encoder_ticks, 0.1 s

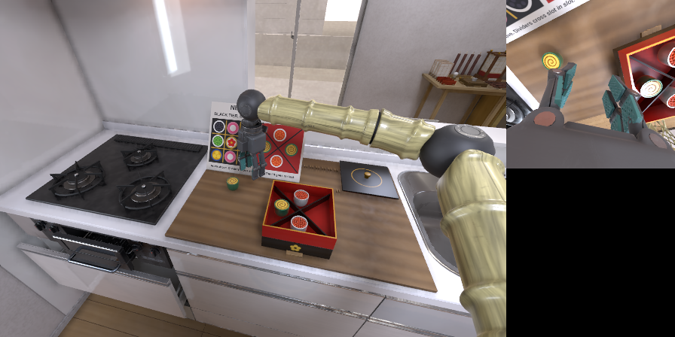R joints 96 18 88 90 96 90 116, 754 93 166, -1 0 -100, -69 -72 1, 58. Torso joints 640. Base. Camera 136 10 651, 78 10 -61, 13 -99 0
3144,2258,3052,3077,3145,3077,3365,58,640,0,0,2048

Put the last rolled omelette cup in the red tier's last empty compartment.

3134,2193,3046,2989,3133,3068,3351,58,640,0,0,2048
